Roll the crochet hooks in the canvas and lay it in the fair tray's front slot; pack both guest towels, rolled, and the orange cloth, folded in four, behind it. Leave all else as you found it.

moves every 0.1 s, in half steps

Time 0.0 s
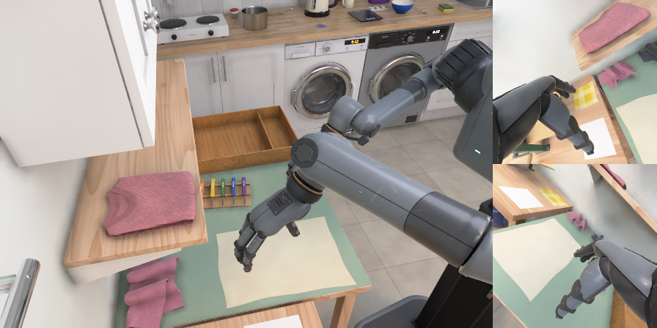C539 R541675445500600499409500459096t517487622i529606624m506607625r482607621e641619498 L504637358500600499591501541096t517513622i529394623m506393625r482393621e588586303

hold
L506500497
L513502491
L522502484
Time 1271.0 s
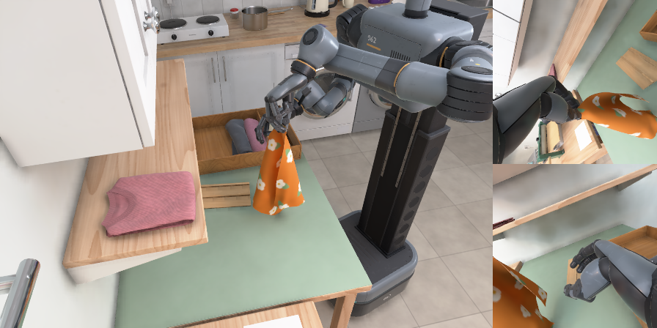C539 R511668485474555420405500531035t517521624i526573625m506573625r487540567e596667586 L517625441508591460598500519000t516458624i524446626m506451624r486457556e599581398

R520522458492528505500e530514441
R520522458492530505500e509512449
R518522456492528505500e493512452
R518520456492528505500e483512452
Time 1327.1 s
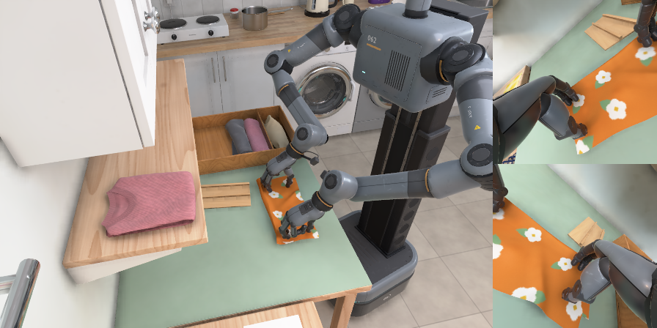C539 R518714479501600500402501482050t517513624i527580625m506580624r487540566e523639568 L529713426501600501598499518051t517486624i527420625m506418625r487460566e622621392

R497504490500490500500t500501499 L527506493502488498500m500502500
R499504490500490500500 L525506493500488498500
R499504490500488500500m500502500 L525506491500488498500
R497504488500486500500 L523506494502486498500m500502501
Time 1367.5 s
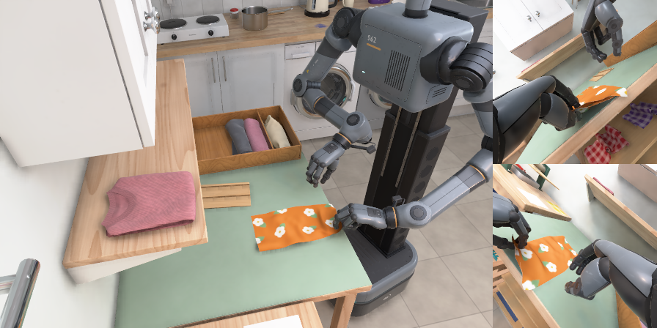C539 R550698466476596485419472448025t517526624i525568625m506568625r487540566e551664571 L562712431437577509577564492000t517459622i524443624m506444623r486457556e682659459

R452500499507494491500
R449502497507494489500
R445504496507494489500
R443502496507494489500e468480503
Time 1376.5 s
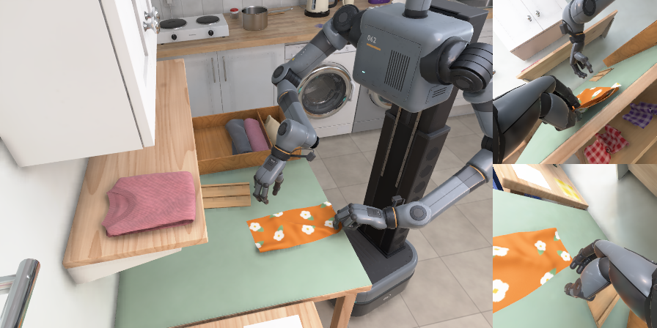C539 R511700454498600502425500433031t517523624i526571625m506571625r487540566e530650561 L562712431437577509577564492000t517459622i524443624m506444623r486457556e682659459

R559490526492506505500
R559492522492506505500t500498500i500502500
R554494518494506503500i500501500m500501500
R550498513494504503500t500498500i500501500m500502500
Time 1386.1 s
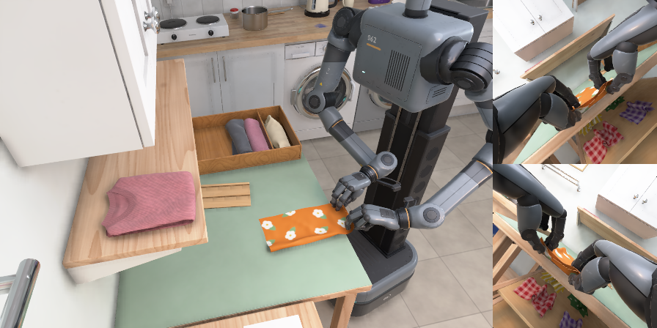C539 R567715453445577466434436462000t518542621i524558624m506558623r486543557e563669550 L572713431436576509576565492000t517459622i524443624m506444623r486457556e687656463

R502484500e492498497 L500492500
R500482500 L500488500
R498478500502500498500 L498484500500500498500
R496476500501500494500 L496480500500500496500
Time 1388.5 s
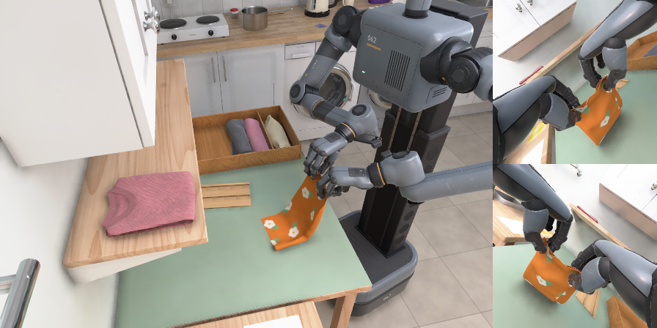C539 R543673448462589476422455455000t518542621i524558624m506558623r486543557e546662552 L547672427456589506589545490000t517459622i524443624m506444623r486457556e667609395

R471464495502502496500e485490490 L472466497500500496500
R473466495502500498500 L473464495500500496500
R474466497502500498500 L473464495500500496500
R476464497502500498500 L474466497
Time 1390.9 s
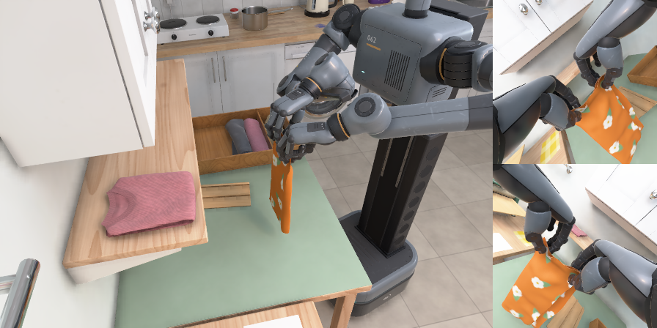C539 R516635443471594481418466453000t518542621i524558624m506558623r486543557e533649537 L520635422466594506593535490000t517459622i524443624m506444623r486457556e643579390

hold
hold
hold
hold
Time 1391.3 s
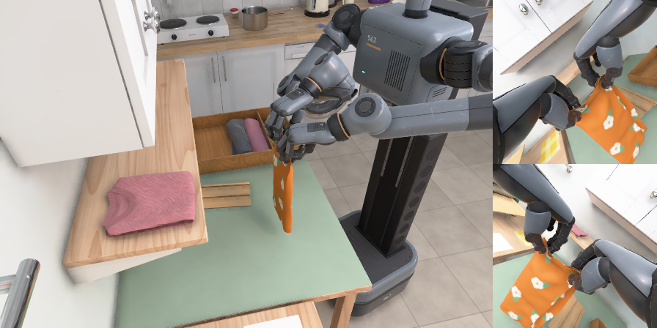C539 R516635443472594481418466453000t518542621i524558624m506558623r486543557e533649537 L521635422466594505593535490000t517459622i524443624m506444623r486457556e643579390

hold
hold
hold
hold
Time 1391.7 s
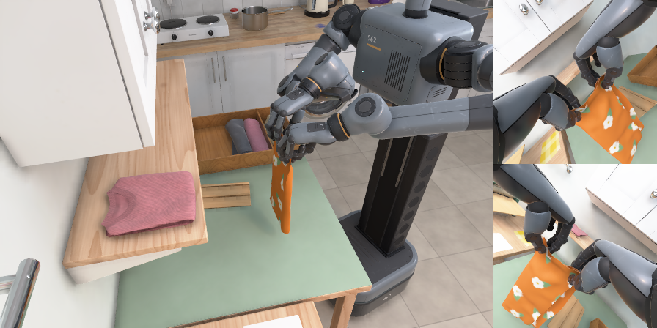C539 R516635443472594481418466453000t518542621i524558624m506558623r486543557e533649537 L521635421466594505593535490000t517459622i524443624m506444623r486457556e643579390

hold
hold
hold
hold
hold
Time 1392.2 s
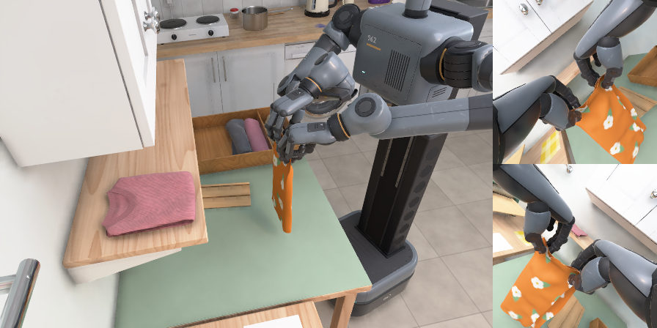C539 R516635443472594481418466453000t518542621i524558624m506558623r486543557e533649537 L521635421466594505593535490000t517459622i524443624m506444623r486457556e643579390

R498498504 L498498504
R495498507500498500500 L497498506500498500500
R491498511500496500500 L495496511500496500500
R489496513500494500500 L493496515500494500500
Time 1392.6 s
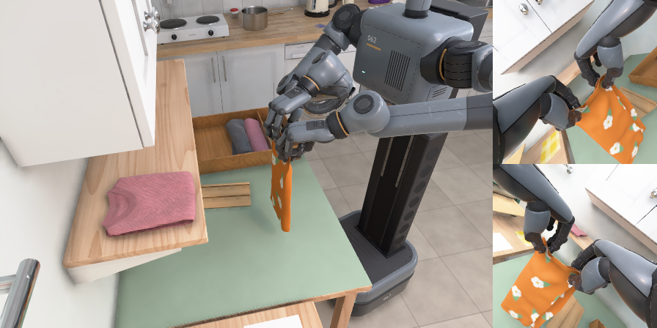C539 R515634445472594480419466452000t518542621i524558624m506558623r486543557e533649538 L520634423466594505593535492000t517459622i524443624m506444623r486457556e642579390

R488496517500494500500 L492496521500494500500
R486494522500494500500 L490496523500492500500
R482494524500492502500 L489494525500492500500
R479494526500490500500 L487492530500492500500
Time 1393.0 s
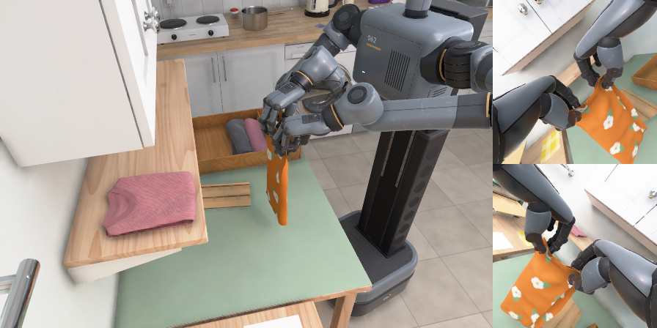C539 R512633449473594479422466447000t518542621i524558624m506558623r486543557e532650544 L517633428465594503594535497000t517459622i524443624m506444623r486457556e639580389

R477494529500490500500 L485492532500490500500
R479492528500490500500 L485492532500490500500
R479492526500490500500 L487492530500490500500
R479492526500490500500 L487494530500490500500
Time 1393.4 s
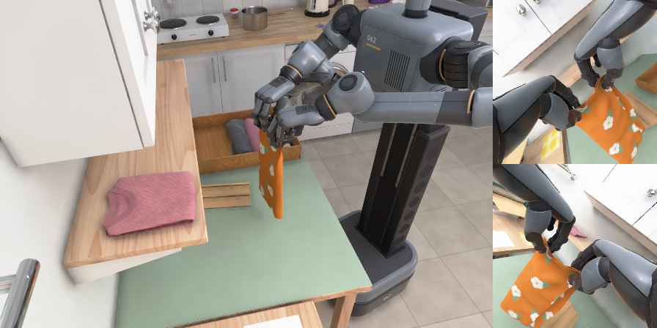C539 R507632455475594477427466441000t518542621i524558624m506558623r486543557e531651551 L514632435466594500594534504000t517459622i524443624m506444623r486457556e632582389

R479492526500490500500e494496535 L487494530500490500500
R479494528500492500500 L487492530498490500500
R479492528500490500500 L485492532500490500500
R479492528500490500500 L485492532500490500500
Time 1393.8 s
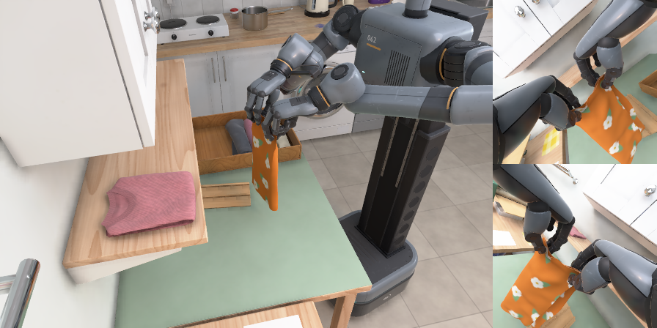C539 R502630461476594475431466436000t518542621i524558624m506558623r486543557e531650558 L511630441466594498593534512000t517459622i524443624m506444623r486457556e623583389

R479494528500490500500 L487492530500490500500e461492508
R479492526500490500500 L487492530500490500500
R479492526500490500500 L487494530500490500500
R479492526500490500500 L487494530500490500500
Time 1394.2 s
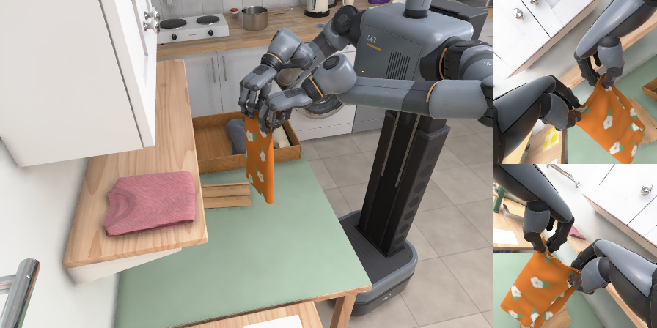C539 R498629467478594473437466431000t518542621i524558624m506558623r486543557e531650565 L508629448466594495592534519000t517459622i524443624m506444623r486457556e614582391

R479494528500492500500 L487492531500490500500
R479494528500492500500 L487492531500490500500
R479492528500490500500 L487492530500490500500
R479492526500490500500 L485492530498490500500
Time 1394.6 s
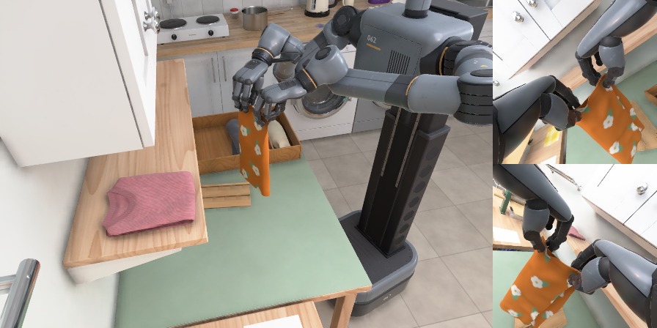C539 R493627473480594472442466426000t518542621i524558624m506558623r486543557e531649571 L505627454466594493590534526000t517459622i524443624m506444623r486457556e605582395

R477492527500490500500 L487494530500490498500
R479492526500490500500 L487494530500490498500
R481494526500492500500 L489492525500492500500e466492522
R482494522500492500500 L490494523500492500500e470490521
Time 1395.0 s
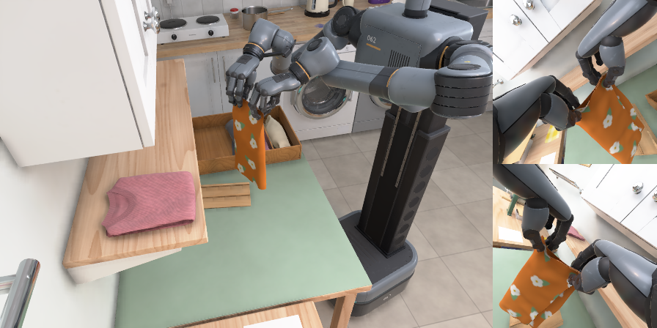C539 R489626478482594471447466422000t518542621i524558624m506558623r486543557e532648575 L502625460468594490588534532000t517459622i524443624m506444623r486457556e596581400

R486494518500494502500 L492496517500492500500
R490496515500496502500 L493496515500494500500
R491498511500496500500 L495498511
R493498509 L497498506498498500500
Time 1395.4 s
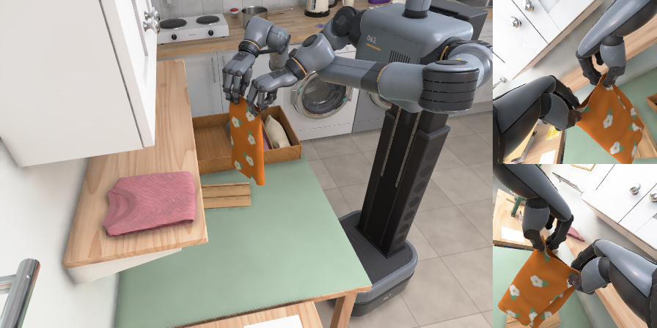C539 R486625481483594470451465420000t518542621i525558624m506558623r486543557e532648577 L501625464468594489587534535000t517459622i524443624m506444623r486457556e591580403

R496498504
hold
hold
hold
B500500497
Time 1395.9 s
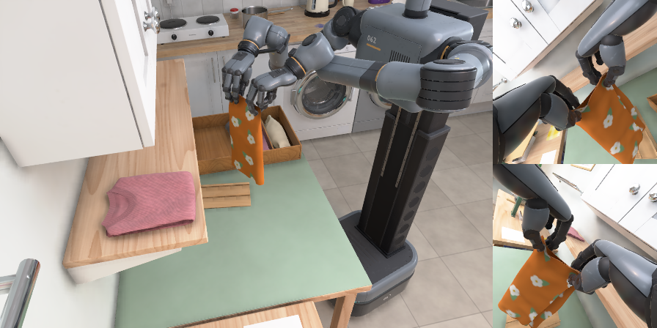C539 R486625481483594470451466420000t518542621i525558624m506558623r486543557e532648578 L501625464468594488587534536000t517459622i524443624m506444623r486457556e590580404

B500500487
B500500472
R498500504 L500500502 B500500456
R497500508 L500500504500500500500 B500500445
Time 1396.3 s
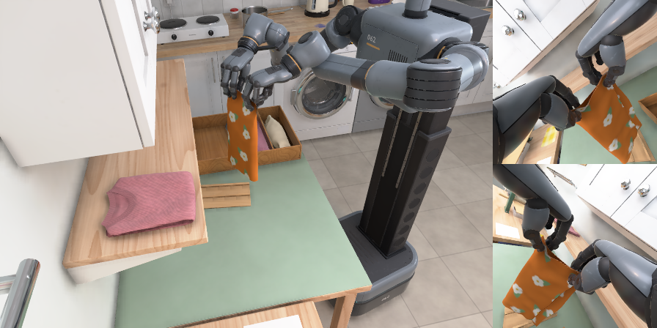C539 R484625491481594471445466424000t518542621i524558624m506558623r486543557e536648584 L497625473467594491589534529000t517459622i524443624m506444623r486457556e582580407

L500500504 B500500436
L500500502 B500500430
B500500427
L502500498 B500500428
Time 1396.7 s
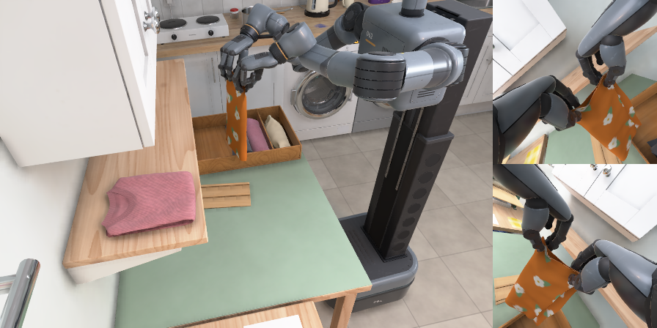C539 R481625522476594476431466437000t518542621i525558624m506558623r486543557e552648602 L490625501466594498593534511000t517459622i524443624m506444623r486457556e560580418

B500500433
B500500440
B500500451
B500500464
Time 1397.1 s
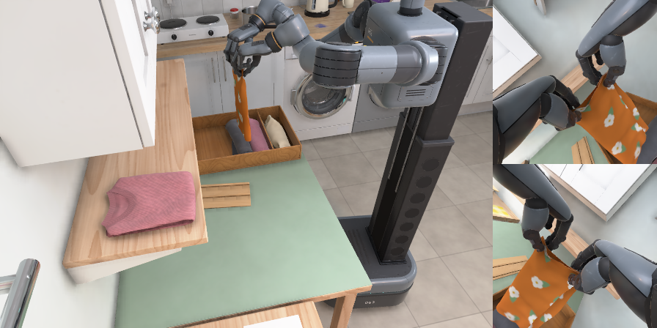C539 R485625549471594481420465451000t518542621i525558624m506558623r486543557e569648614 L489625527466594504594534493000t517459622i524443624m506444623r486457556e543580433

L501500494 B500500480
R500500496 L499500492
R499500494 L499500490
hold
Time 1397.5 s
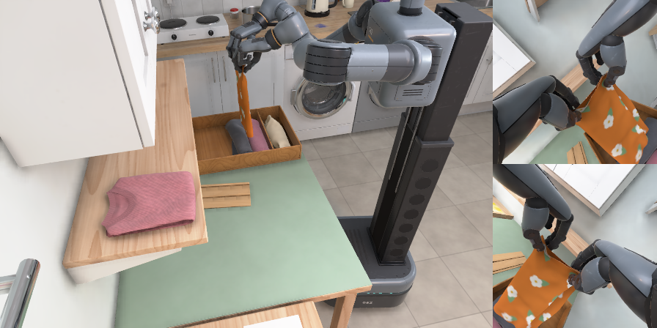C539 R486625554471594482418466454000t518542621i525558624m506558623r486543557e572648616 L490625532466594505593534490000t517459622i524443624m506444623r486457556e540580435

hold
hold
hold
R500500500 L500500500
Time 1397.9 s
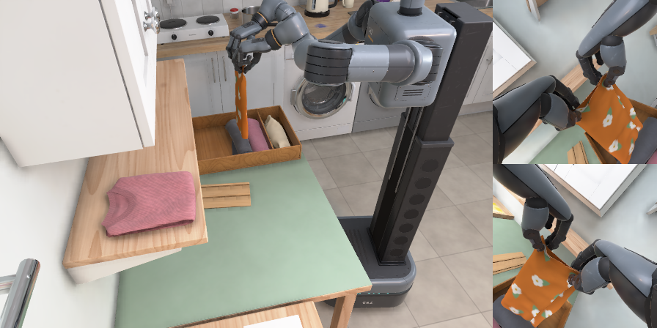C539 R486625553471594482418466454000t518542621i525558624m506558623r486543557e572648616 L490625531466594505593534490000t517459622i524443624m506444623r486457556e540580435

hold
hold
hold
hold
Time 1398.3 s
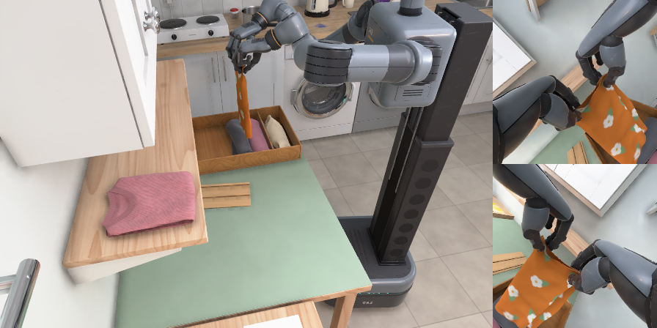C539 R486625553471594482418466454000t518542621i524558624m506558623r486543557e572648616 L490625531466594505593534490000t517459622i524443624m506444623r486457556e540580435

hold
hold
hold
hold
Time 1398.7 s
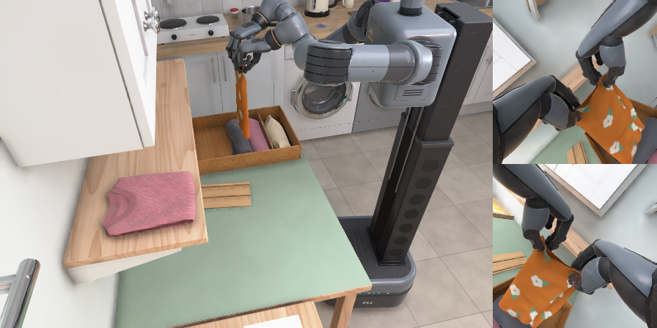C539 R486625553471594482418466454000t518542621i524558624m506558623r486543557e572648616 L490625531466594505593534490000t517459622i524443624m506444623r486457556e540580435

hold
R498502500 L498502500
R496504500 L496506498
R492508499 L492510497
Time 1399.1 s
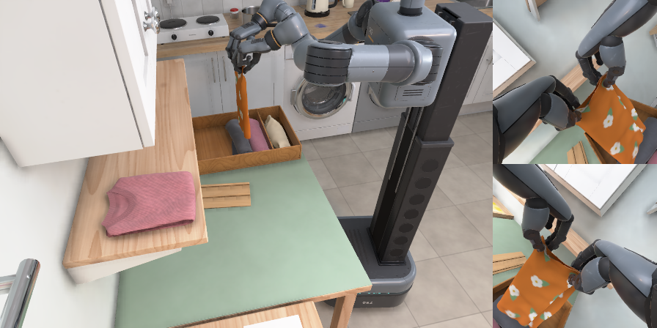C539 R485625553471594482418466454000t518542621i524558624m506558623r486543557e572648616 L489625531466594505593534490000t517459622i524443624m506444623r486457556e540580435

R490512497 L490512497
R488514497 L488514497
R484518498 L486518497
R482522498 L482522498
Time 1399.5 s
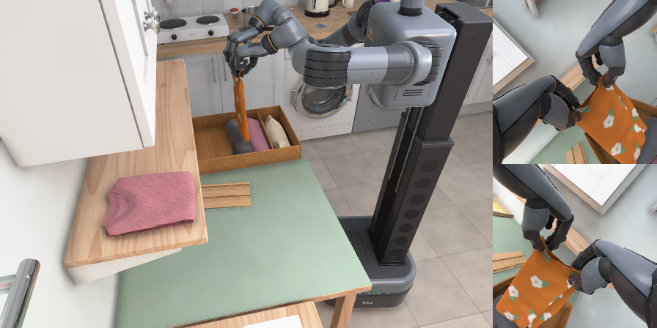C539 R482629553471594482418466454000t518542621i524558624m506558623r486543557e572648615 L487629531466594505593534490000t517459622i524443624m506444623r486457556e539582435

R481522496 L481524496
R483524496 L483526496
R486524497 L484524498
R488526499 L486524497
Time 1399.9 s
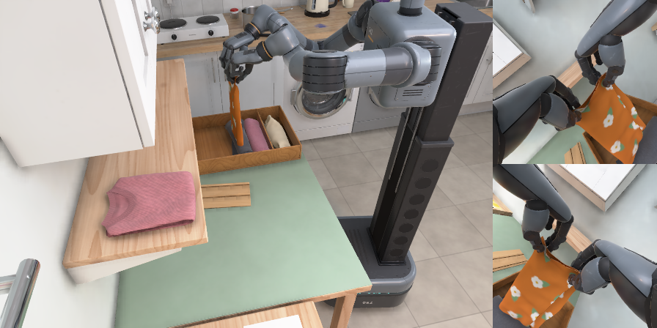C539 R479633552471594482418466454000t518542621i524558624m506558623r486543557e572650614 L483633530466594505593534490000t517459622i524443624m506444623r486457556e539586436

R488526497 L488526497e498510500
R490526497 L490526497e498508502
R492526499 L492526499e498508500
R494526499 L494526499
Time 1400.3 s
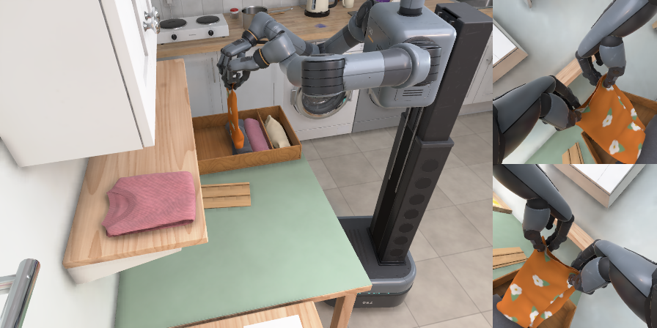C539 R476640552471594482418466454000t518542621i524558624m506558623r486543557e573651613 L480640530466594505593534490000t517459622i524443624m506444623r486457556e538588436

R494526499 L494526499
R492524499 L494524499
R490520497 L492522497
R488518497 L487518495
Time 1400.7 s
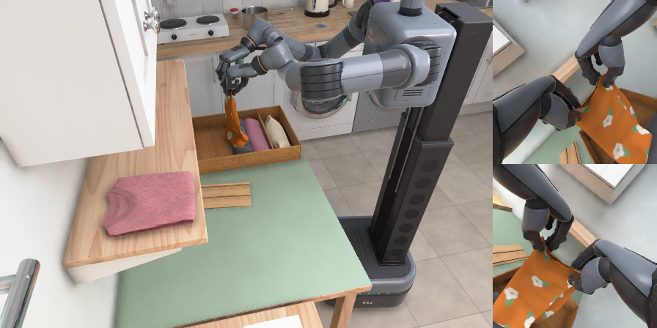C539 R474645551471594482418466454000t518542621i524558624m506558623r486543557e574653612 L478645529466594505593534490000t517459622i524443624m506444623r486457556e538591437

R486516497 L483516496500500502500
R481512496498500502500 L481514496
R479512496 L481512496
R479512496 L479512496500500502500
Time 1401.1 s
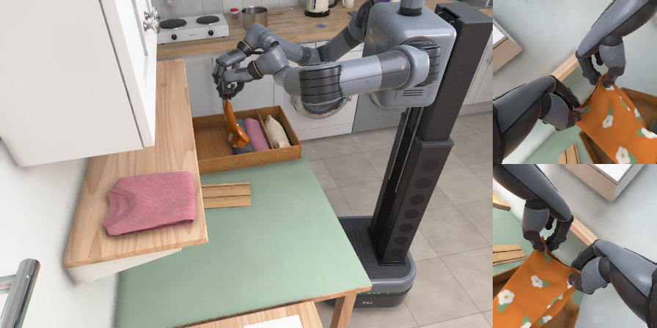C539 R470648550470594481419465454000t518542621i524558624m506558623r486543557e573653611 L474648528466594505593535490000t517459622i524443624m506444623r486457556e537593437

R479514496 L479512496
R479514496500500502500 L479514496
R481514496 L479516496500500502500
R482516498498500502500 L481516496e496504502
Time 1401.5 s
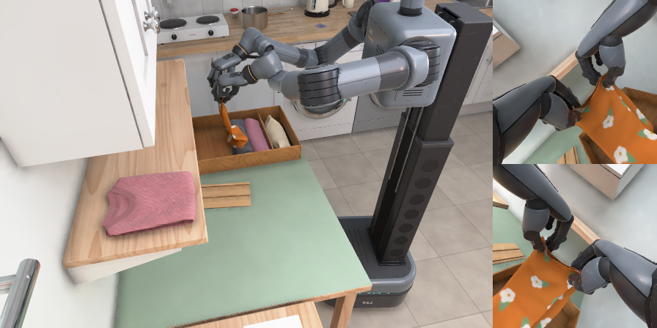C539 R465652549470593481419464454000t518542621i524558624m506558623r486543557e571653609 L469652528464593505593536490000t517459622i524443624m506444623r486457556e537596438

R482516498 L481516496
R484516498 L483514496502500502500
R486514497 L486514497
R488510497 L488510497
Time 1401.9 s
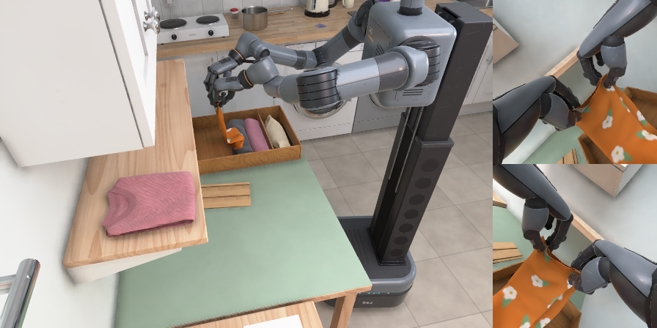C539 R462655549469593480419463454000t518542621i524558624m506558623r486543557e570653607 L466655527464593506592537490000t517459622i524443624m506444623r486457556e537597438

R490508497500500502500 L490508497
R492506497 L492506497
R494504499 L496506498500500502500
R498502500 L498502500
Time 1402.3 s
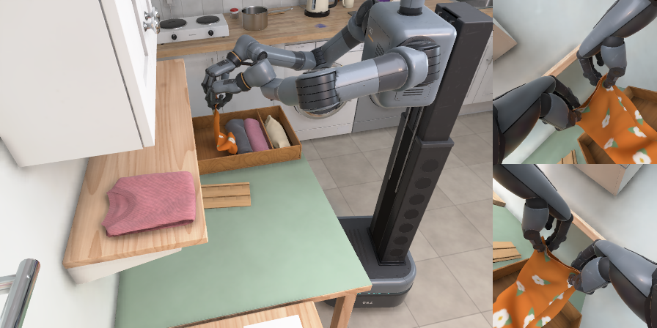C539 R460657548468593480419463454000t518542621i524558624m506558623r486543557e569653606 L464657526463593506592537490000t517459622i524443624m506444623r486457556e537599439

hold
hold
hold
hold
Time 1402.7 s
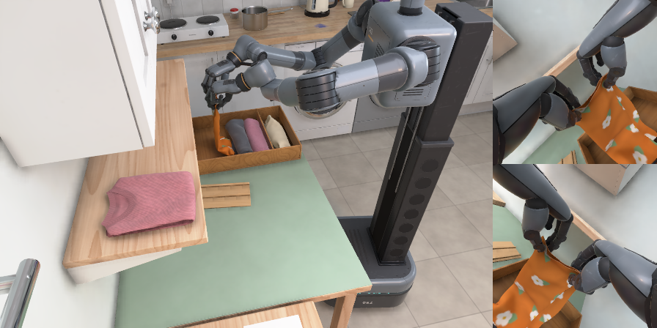C539 R460657548468593480419462454000t518542621i524558624m506558623r486543557e569653606 L464657527463593506592538490000t517459622i524443624m506444623r486457556e537599439

hold
hold
hold
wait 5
R498502498 L498502498
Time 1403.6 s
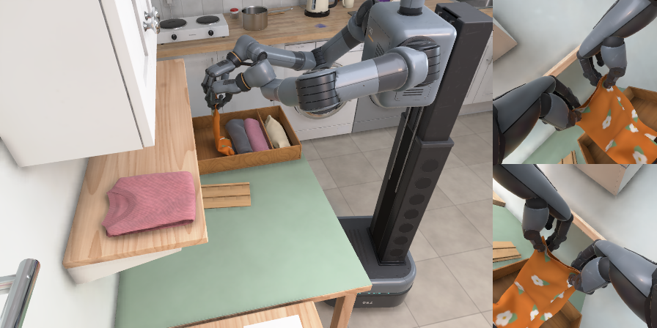C539 R460657548468593480419463454000t518542621i524558624m506558623r486543557e569653606 L464657527463593506592538490000t517459622i524443624m506444623r486457556e537599439

R494506499 L494506499
R490510499498500500500 L492510499
R488512497 L488514497
R485514495498500502500 L485516495498500502500
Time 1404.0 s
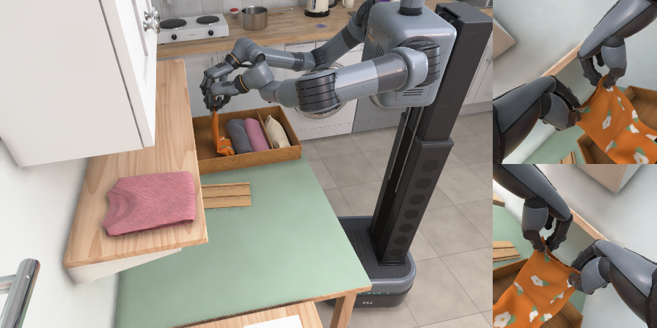C539 R458659548468593479419462454000t518542621i524558624m506558623r486543557e568653605 L462659526463593506592537490000t517459622i524443624m506444623r486457556e536600439

R481518496 L483518496
R479522496 L479522496500500502500
R477524494498500502500 L475526495500500504500e497512510
R475526495498500504500 L475526495
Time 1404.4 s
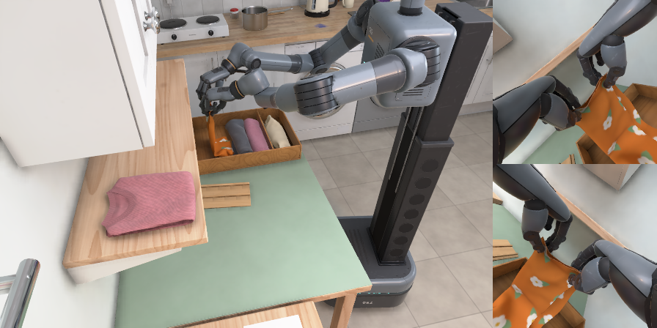C539 R453663547467592478420461455000t518542621i524558624m506558623r486543557e567653603 L457663525461592505591539490000t517459622i524443624m506444623r486457556e536603441

R475526495 L477524494
R477524496498500504500 L477526494502500504500
R479524496 L479526494
R479526496498500504500 L479526494500500504500
